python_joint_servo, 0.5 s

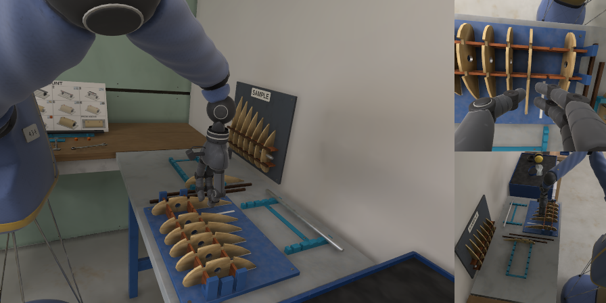R joints 131 45 -125 121 -70 23 62, 645 -254 108, -2 4 -100, -17 98 5, 15, tips 0 -19 176, 15 18 178, -15 18 178. Torso joints 576. Base. Camera 439 -945 497, 32 89 -32, 95 -30 11
arm.servo_j([2.287, 0.782, -2.183, 2.116, -1.220, 0.407, 1.085])
arm.gripper.move(0.015)
arm.move_thumb(0.000, -0.019, 0.176)
arm.move_index(0.015, 0.018, 0.178)
arm.move_middle(-0.015, 0.018, 0.178)
torso.move(0.576)
base.move(0.000, 0.000, 0.000)

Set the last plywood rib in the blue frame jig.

arm.servo_j([2.205, 0.573, -2.084, 2.044, -1.157, 0.417, 1.257])
arm.gripper.move(0.016)
arm.move_thumb(0.000, -0.020, 0.176)
